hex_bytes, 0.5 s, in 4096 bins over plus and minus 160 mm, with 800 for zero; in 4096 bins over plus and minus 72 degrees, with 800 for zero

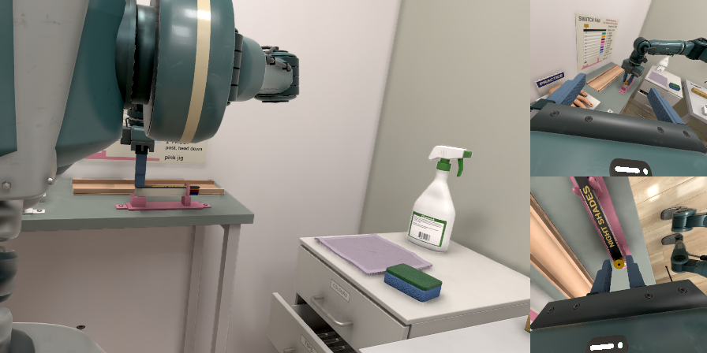R -247 252 935, 0 100 -1, 28 0 -96, 26. L -519 46 741, 62 18 77, 78 -4 -62, 110. Camera 318, 3 22 98, 99 -13 0

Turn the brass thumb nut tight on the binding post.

81A908544800800800C32800800800800800800000
